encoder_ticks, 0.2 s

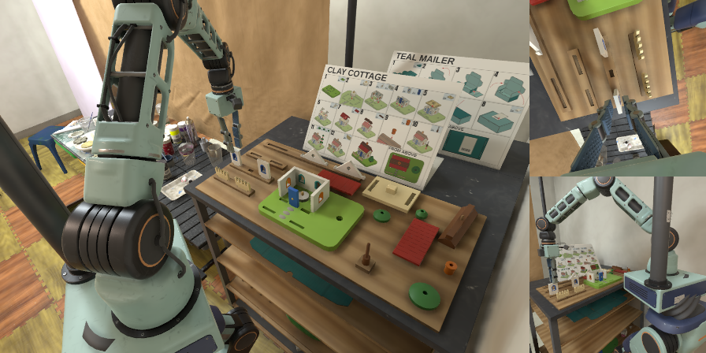R joints -50 40 8 86 -6 55 128, 350 461 106, 0 0 -100, -93 -37 0, 24. Torso joints 309. Base. Camera 113 -353 598, 30 74 -61, 89 -45 -11
1482,2500,2138,3024,1979,2671,3504,24,309,0,0,2048

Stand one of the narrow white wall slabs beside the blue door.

1480,2517,2134,3031,1978,2646,3504,24,309,0,0,2048
